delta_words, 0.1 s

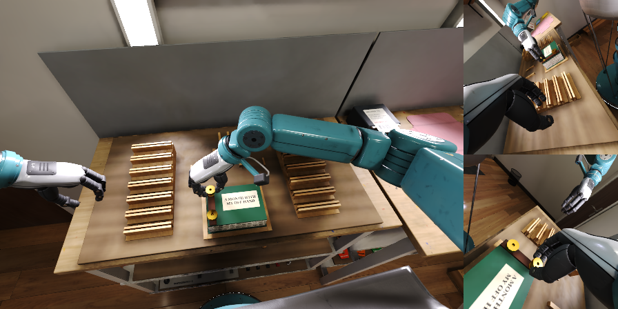R -56 485 264, 1 100 2, -99 1 -13, 17, tips 15 29 125, 24 61 125, 6 62 126. L -331 439 217, 0 100 0, -89 0 -46, 33, tips 15 -23 124, 24 -71 125, 7 -70 126. Base. Head -12 52. Camera 1383, 0 79 62, 100 0 0

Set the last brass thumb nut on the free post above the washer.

R down 4 tipaway 0 close 15t500513497i499494498m500492497 L open 1t500501500i500500500m500500500 B500500500 E499500
